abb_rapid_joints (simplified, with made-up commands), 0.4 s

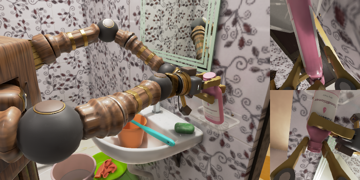R joints 86 -14 90 50 0 23 -94, 657 258 985, 76 65 -7, -65 76 0, 37. L joints 114 42 31 77 76 -35 -161, 687 270 933, 76 -63 -13, 64 71 29, 55. Torso joints 275. Camera 505 -369 1182, -13 92 -36, 99 14 0
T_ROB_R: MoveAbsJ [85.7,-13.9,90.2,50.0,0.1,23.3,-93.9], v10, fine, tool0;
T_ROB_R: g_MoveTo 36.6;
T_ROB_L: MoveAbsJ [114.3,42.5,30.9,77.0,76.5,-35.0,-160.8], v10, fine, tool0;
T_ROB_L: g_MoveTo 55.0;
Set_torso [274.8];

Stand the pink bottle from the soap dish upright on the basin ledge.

T_ROB_R: MoveAbsJ [86.9,-13.2,93.0,51.5,9.3,24.6,-103.9], v30, fine, tool0;
T_ROB_R: g_MoveTo 25.0;
T_ROB_L: MoveAbsJ [118.6,42.5,29.0,80.6,75.1,-32.0,-158.3], v50, fine, tool0;
T_ROB_L: g_MoveTo 73.0;
